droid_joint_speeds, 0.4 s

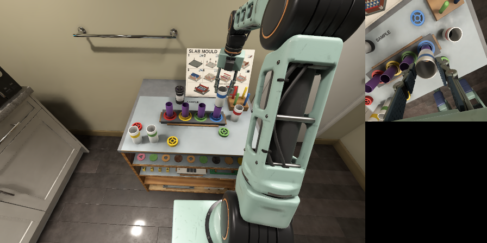R joints 8 30 5 83 -3 67 15, 573 -49 234, 0 0 -100, -30 -95 0, 46. Torso joints 394. Base. Camera -3 136 685, 64 1 -77, 2 -100 0

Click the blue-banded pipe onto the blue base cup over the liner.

[0.00, 0.03, 0.00, 0.03, 0.00, -0.06, 0.00, 0.74, 0.000, 0.000, 0.000, 0.000]
